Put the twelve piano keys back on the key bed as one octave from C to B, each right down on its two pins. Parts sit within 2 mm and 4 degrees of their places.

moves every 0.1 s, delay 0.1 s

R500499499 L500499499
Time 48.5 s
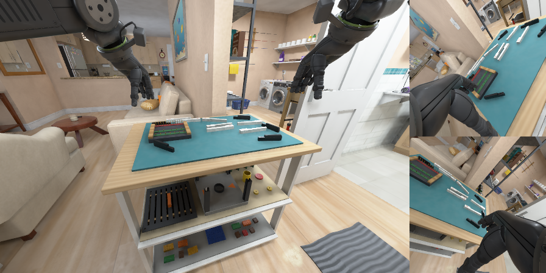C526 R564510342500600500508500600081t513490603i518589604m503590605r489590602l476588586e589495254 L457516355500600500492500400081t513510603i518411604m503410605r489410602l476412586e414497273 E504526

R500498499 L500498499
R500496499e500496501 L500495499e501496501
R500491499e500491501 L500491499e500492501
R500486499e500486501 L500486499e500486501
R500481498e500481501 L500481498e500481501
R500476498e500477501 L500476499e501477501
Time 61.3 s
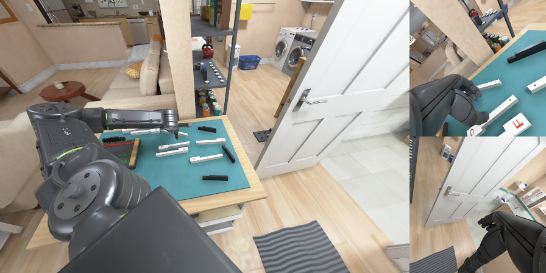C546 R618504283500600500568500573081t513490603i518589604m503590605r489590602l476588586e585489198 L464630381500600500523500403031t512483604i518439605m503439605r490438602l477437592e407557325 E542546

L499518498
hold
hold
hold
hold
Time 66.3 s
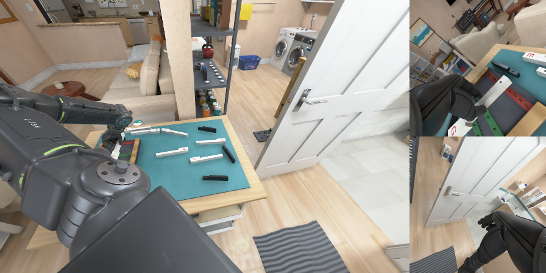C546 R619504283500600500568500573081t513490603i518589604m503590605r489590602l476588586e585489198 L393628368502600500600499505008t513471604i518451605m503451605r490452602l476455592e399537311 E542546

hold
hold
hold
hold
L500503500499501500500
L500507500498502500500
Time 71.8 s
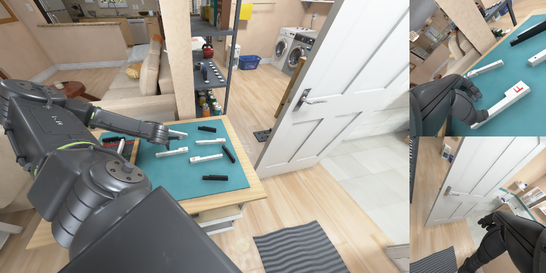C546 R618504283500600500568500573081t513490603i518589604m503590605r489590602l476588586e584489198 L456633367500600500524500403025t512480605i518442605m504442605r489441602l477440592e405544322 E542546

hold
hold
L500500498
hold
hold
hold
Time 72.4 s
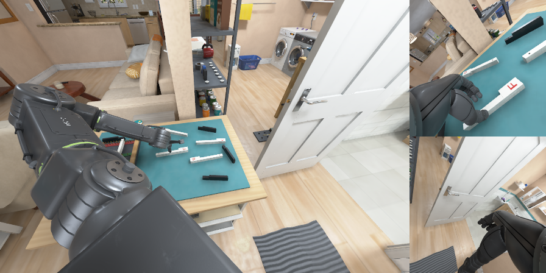C546 R618504283500600500568500573081t513490603i518589604m503590605r489590602l476588586e585489198 L457637367500600500523500403025t512480605i518442605m504442605r489441602l477440592e406546323 E542546

L500506500
L500513500499500500500
L500518500
L500519500t500496500i500503500m500502500r500504500l500502500
L500515500t500494500i500505500m500505500r500506500l500504500
L500511499i500505500l500504500
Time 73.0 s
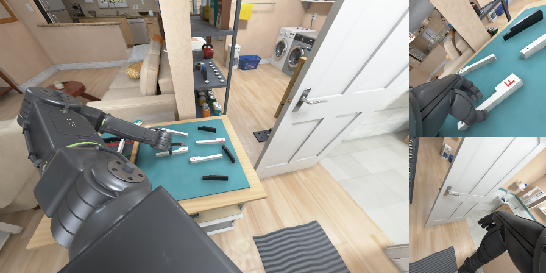C546 R619504283500600500568500573081t513490603i518589604m503590605r489590602l476588586e585489198 L457642368500600499523499403024t513479605i518442605m504442605r489442602l477440592e407549325 E542546

Lt500495500i500506500m500505500r500506500l500505500
Lt500496500i500506500m500505500r500506500l500505500
Lt500495500i500506500m500505500r500506500l500506500
Lt500501500i500506500m500505500r500502499l500506500
Li500501500m500503500r500500499l500506500
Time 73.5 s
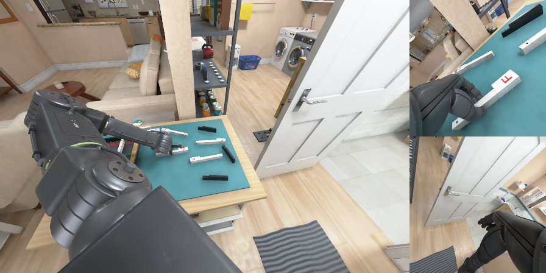C546 R618504283500600500568500573081t513490603i518589604m503590605r489590602l476588586e585489198 L457645368500600499523499403011t513473605i518450606m504450605r489450603l477448592e408551326 E542546

Lt501492497i500504498m500501499r500502499l500505500
Lt501484495i500506497m500501499
Lt502479493i499508496m500502498
Lt501482494m500503498r501502499
Li499509497m500504498r501503499
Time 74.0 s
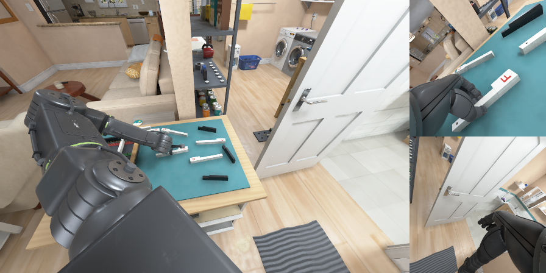C546 R618504283500600500568500573081t513490603i518589604m503590605r489590602l476588586e585489198 L457645368500600499523499403008t513472604i518451605m503451605r489451602l477454592e408551326 E542546

L500495499i500511496
L500486499
L499473499500502500500
L496459499500504500500
L487454498500512500500e483462472
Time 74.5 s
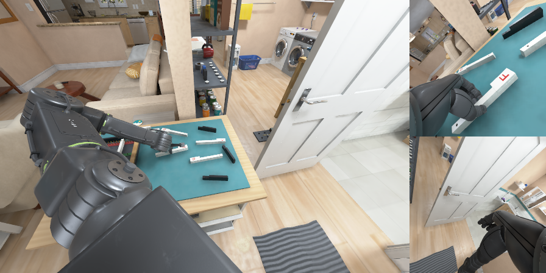C546 R618504283500600500568500573081t513490603i518589604m503590605r489590602l476588586e585489198 L457640368500600499522499402008t513471604i518451606m503451605r490452602l477454592e406546323 E542546

L474457498500522499500e480452461
L459468498500535499500
L446481499501547499500
L437491499501555500500
L432497497501559500500
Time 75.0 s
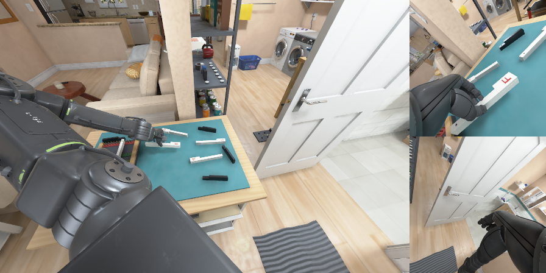C546 R618504283500600500568500573081t513490603i518589604m503590605r489590602l476588586e585489198 L443627369500600500480500402008t513471604i518451606m503451605r490452602l477454592e400528309 E542546

L430498496500560500500
L429499495499560501500
L431499494499558501500
L435500495499555501500
L446500495499546501500
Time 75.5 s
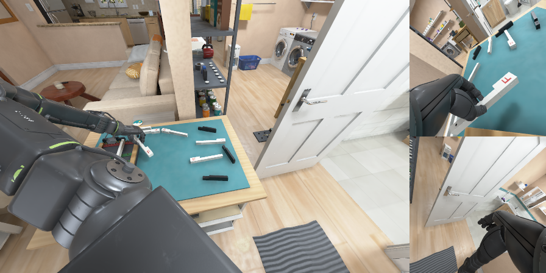C546 R619504283500600500568500573081t513490603i518589604m503590605r489590602l476588586e585489198 L418627369500600501418501443008t513471604i518451606m503451605r490452602l477454592e400528308 E542546

L461500496499534501500
L476500497499521501500
L488499498
hold
hold
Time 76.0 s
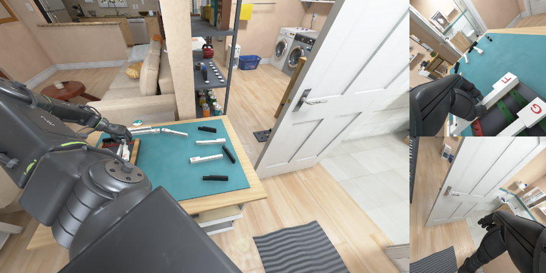C546 R619504283500600500568500573081t513490603i518589604m503590605r489590602l476588586e585489197 L403627368500600500401500487008t513471604i518451606m503451605r490452602l477454592e401537314 E542546

L499500498500501500500
L500500499
Lt500485494
hold
B499501500
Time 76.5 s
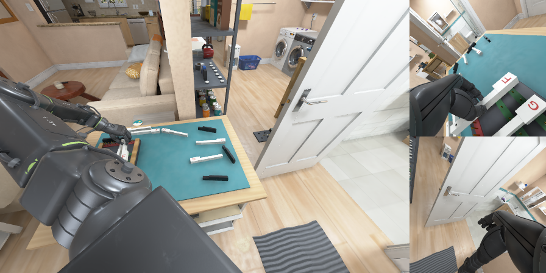C546 R619504283500600500568500573081t513490603i518589604m503590605r489590602l476588586e585489198 L402627368500600500401500488008t513471604i518451606m503451605r490452602l477454592e401538315 E542546

B492506499
B480515498
B470523497
B466525496
B470522496
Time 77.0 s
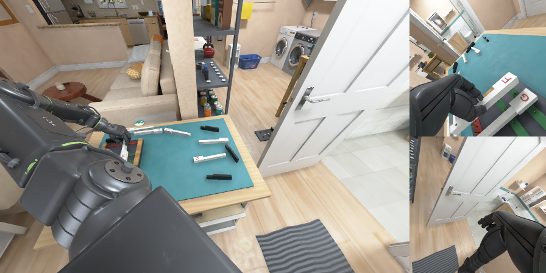C546 R618504282500600500568500573081t513490603i518589604m503590605r489590602l476588586e581489196 L401626367500600500401500488008t513471604i518451605m503451605r490452602l477454592e397538314 E542546

B481514498
hold
hold
hold
hold
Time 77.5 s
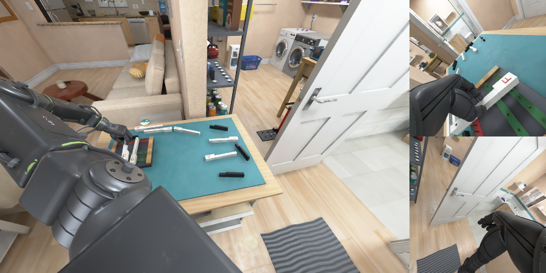C546 R620504282500600500568500573081t513490603i518589604m503590605r489590602l476588586e586489198 L403627368500600500401500488008t513471604i518451605m503451605r490452602l477454592e402537314 E542546

hold
hold
hold
Lt499485495r500503499
hold
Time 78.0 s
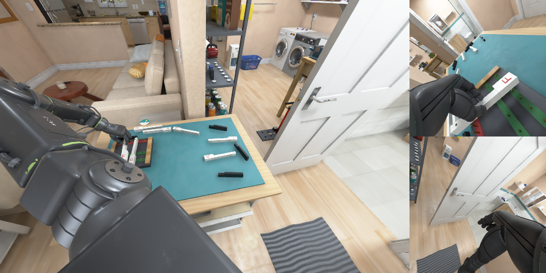C546 R619504283500600500568500573081t513490603i518589604m503590605r489590602l476588586e586489198 L403627368500600500401500488008t513471604i518451605m503451605r490452602l477454592e402538315 E542546

hold
L499499498
hold
hold
L499506500493501497500
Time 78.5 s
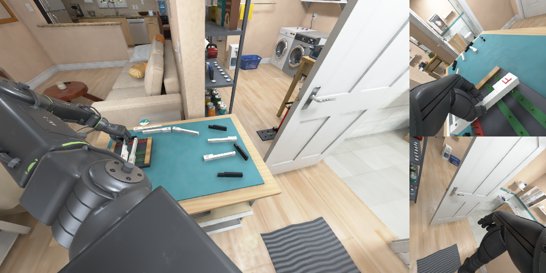C546 R619504283500600500568500573081t513490603i518589604m503590605r489590602l476588586e585489198 L402627368500600500401500488008t512472604i518451605m503451605r489452602l477454592e401538315 E542546

L498511500487502495500
L498511500488503495500
hold
hold
L500499498499500500500
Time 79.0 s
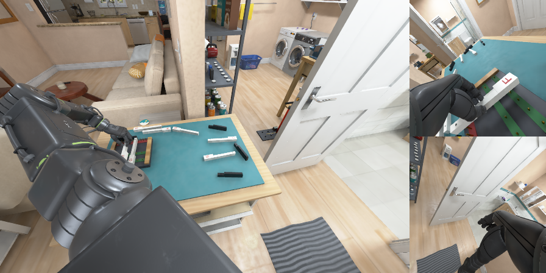C546 R619504283500600500568500573081t513490603i518589604m503590605r489590602l476588586e585489197 L402630368505599488401504490008t512472604i518451605m503451605r489452602l477454592e404546320 E542546

hold
hold
hold
L500500499501499501500
L501500498t501484494m501502499r500503498
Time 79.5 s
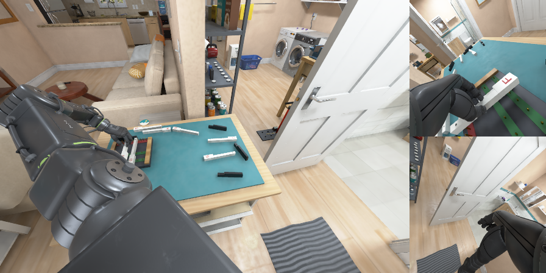C546 R619504283500600500568500573081t513490603i518589604m503590605r489590602l476588586e585489198 L402630368505599487401503490008t512472604i518451605m503451605r489452602l477454592e404546321 E542546

L501501498
L501501498
L501503499499500500500
L500505499
hold
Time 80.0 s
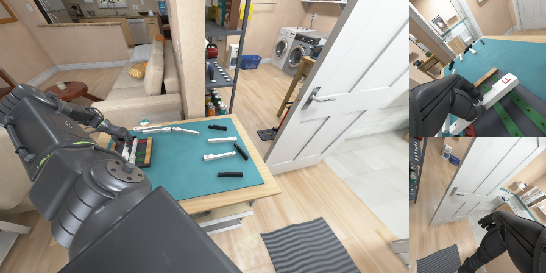C546 R619504283500600500568500573081t513490603i518589604m503590605r489590602l476588586e585489198 L402631368504599488401503489008t513471604i518451605m504451605r489452601l477454592e404546321 E542546

L500502499
hold
hold
Lt500485495r501502499
hold
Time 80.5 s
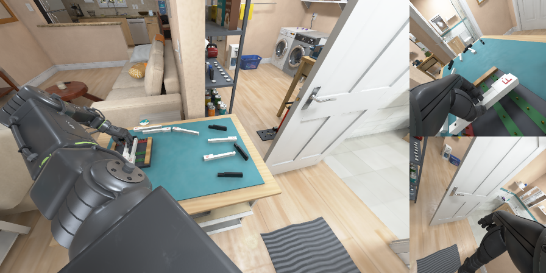C546 R619504283500600500568500573081t513490603i518589604m503590605r489590602l476588586e585489198 L402632368504599487401503489008t513471604i518451605m504451605r489452601l477454592e404547321 E542546

L500499499499500499500
L500500499497501499500
L500501499496502499500
L500503499
L500504499
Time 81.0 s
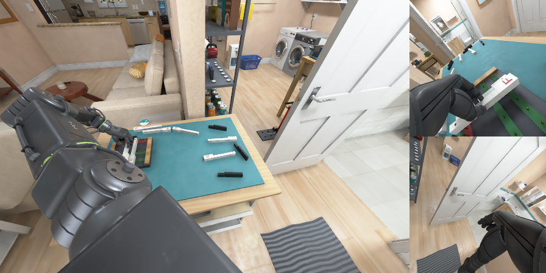C546 R619504283500600500568500573081t513490603i518589604m503590605r489590602l476588586e585489198 L402633368505599484401503490008t513472604i518451605m504451605r490452601l477454592e405549322 E542546

L500506499
L500506499500499500500
L500506499
L500506499
L500506498501500501500
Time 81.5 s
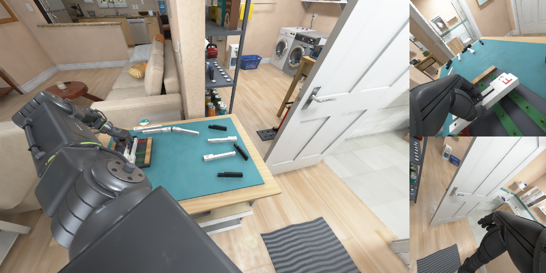C546 R619504283500600500568500573081t513490603i518589604m503590605r489590602l476588586e585489198 L402635368505598483401503490008t513472604i518451605m504451605r490452601l477454592e407552324 E542546

hold
hold
L500499498501500500500
hold
L500499499t501484495m500502500r500501500
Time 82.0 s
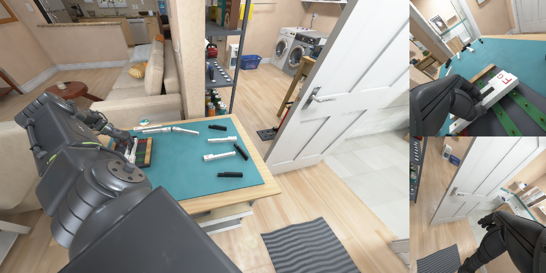C546 R619504283500600500568500573081t513490603i518589604m503590605r489590602l476588586e585489197 L402637368504599484401503490008t513472604i518451605m504451605r490452601l477454592e407552324 E542546

Lt501486496i499510497
Lt500494498i500504499m500501500
L501500499t500501500i500500499m500500499r500500499
L501499499t500501500i500499500m500499500r500499500l500499500
L500498499t500501500i500498500m500498500r500498500l500498500
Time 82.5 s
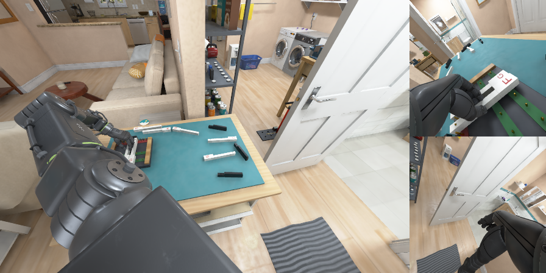C546 R619504283500600500568500573081t513490603i518589604m503590605r489590602l476588586e585489198 L402637368505599484401503490010t513473605i518450605m504451605r490452601l477454592e407552324 E542546

L500491499t500502500i500498500m500497500r500497500l500496500
L500482499t500500499i500501500m500499500r500500499l500499500
L503476503500495500500t500505500i500494500m500494500r500495500l500493500
L507476509501488500500t500505500i500493500m500494500r500493501l499489500
L513482522502474501500l499490500
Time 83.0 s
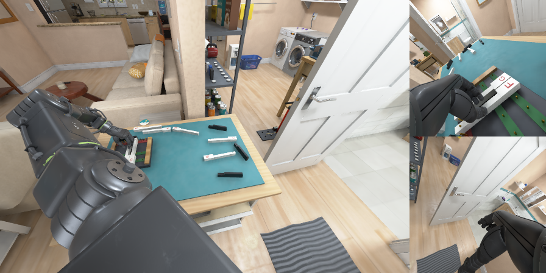C546 R619504283500600500568500573081t513490603i518589604m503590605r489590602l476588586e585489197 L402633368504599484401503489014t513474604i518448606m504448605r490449601l477451592e405549322 E542546

L519490534504460502500m499497500r500495501l500493500
L525495545505448503500
L529498552505440504500
L529497551504441504500
L527497546504447504500
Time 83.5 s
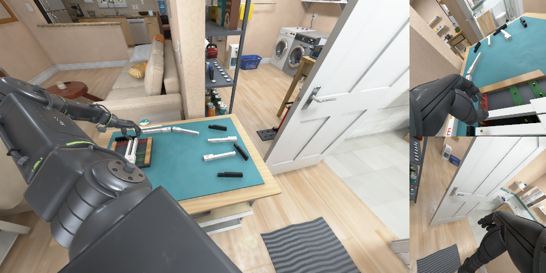C546 R619504283500600500568500573081t513490603i518589604m503590605r489590602l476588586e585489198 L412629385507599493427500432025t513479605i518442606m503442605r490442602l477440592e404539319 E542546

L524497541503452504500
L521497536503458504500
L519498533502462504500
L518499530502466504500
L518502528501469503500
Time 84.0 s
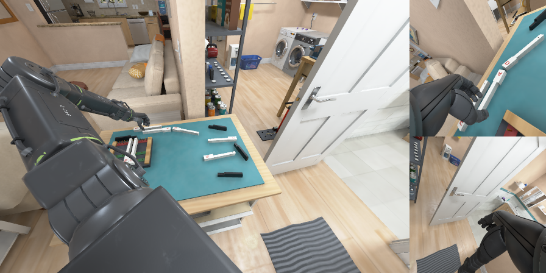C546 R619504283500600500568500573081t513490603i518589604m503590605r489590602l476588586e585489198 L420628400504600499478499403025t513479605i518442606m503442605r490442602l477440592e411533325 E542546

L518511525501472503500
L517520521500475502500
L512526514500483502500
L506526506
L502518500
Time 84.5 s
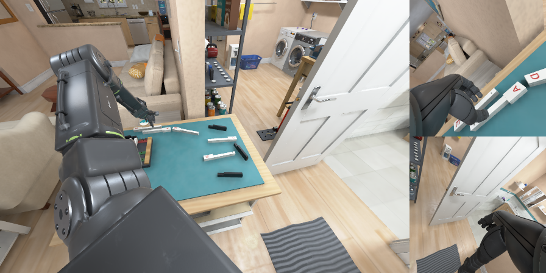C546 R618504282500600500568500573081t513490603i518589604m503590605r489590602l476588586e584489197 L426634411500600499518499402025t513479605i518442606m503442605r490442602l477440592e434534342 E542546

L499508498501499500500
hold
hold
hold
hold
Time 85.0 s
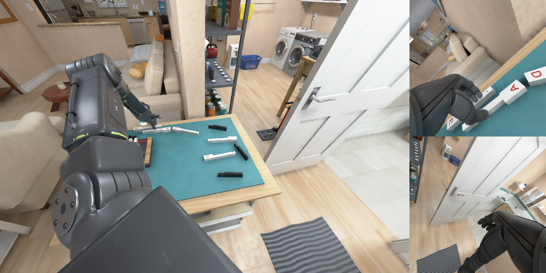C546 R618504282500600500568500573081t513490603i518589604m503590605r489590602l476588586e585489197 L426638411500600500519500402025t513479605i518442606m503442605r490442602l477440592e434536342 E542546

L499506499t500497499i500502499r500502500l500502499
L498513499t500493499i499504499m500501500
L498518499500499500500t500498500i500502500m500502500r500502500
L499518499t500498500m501500500r500504500l500504500
L499515499t500494499i500503500m500502500r500505500
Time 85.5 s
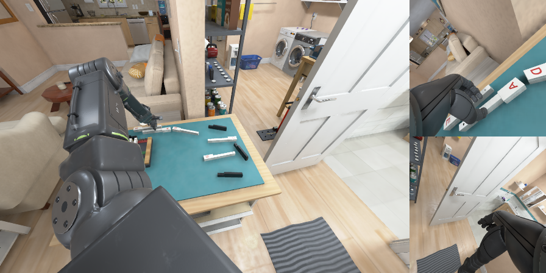C546 R618504282500600500568500573081t513490603i518589604m503590605r489590602l476588586e585489197 L426642412500600500520500402019t513475604i518444605m503443605r490443602l477442591e434540343 E542546

L500510499t500497500i500504500m500504500l500504500
L500506498t500497500i500505500r500505500l500505500
Lt500503501i500504501m500502502r500501500
Li500505500m500502501l500504500
Li500506500m500502501l500505500
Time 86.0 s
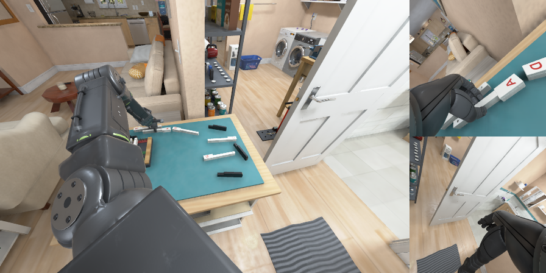C546 R618504283500600500568500573081t513490603i518589604m503590605r489590602l476588586e584489198 L426645412499600501520501402012t513474604i518449606m503449604r490448603l477449591e433543344 E542546

Li500507500m500497501
Li500506500l500505500
Lt500494499i500502499m500498502r500501500
Lt501487497i499505497m500500501
Lt502482494i499507496m500502500r500502499
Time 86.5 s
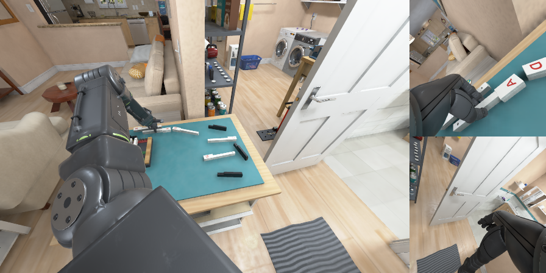C546 R619504283500600500568500573081t513490603i518589604m503590605r489590602l476588586e584489198 L426645412499600501520501402011t513476605i518454607m503451604r490448602l476455592e433543344 E542546

Lt502481494i499508496r500502499
Lt502480493i499511495m500503500l500501500
Lt502482494l500502500
L499500500500500500500i499513495
Lt501482494
